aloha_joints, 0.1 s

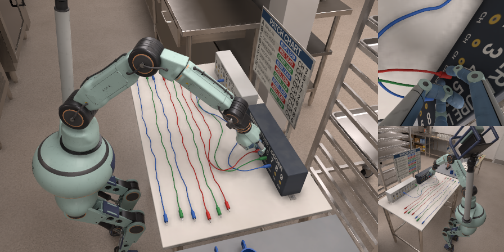R joints 24 33 83 26 33 -43, 608 -233 58, 43 0 -90, 90 1 43, 28, tips 0 28 102, 17 10 147, -17 9 146. Torso joints 222. Base. Camera 131 -1050 1037, 18 71 -68, 97 -24 0
[0.424, 0.584, 1.451, 0.448, 0.580, -0.744, 0.20, 0.000, 0.028, 0.102, 0.017, 0.010, 0.147, -0.017, 0.009, 0.146, 0.222, 0.000, 0.000, 0.000]

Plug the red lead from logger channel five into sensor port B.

[0.428, 0.574, 1.459, 0.454, 0.586, -0.760, 0.20, 0.000, 0.028, 0.102, 0.017, 0.009, 0.147, -0.017, 0.010, 0.146, 0.222, 0.000, 0.000, 0.000]
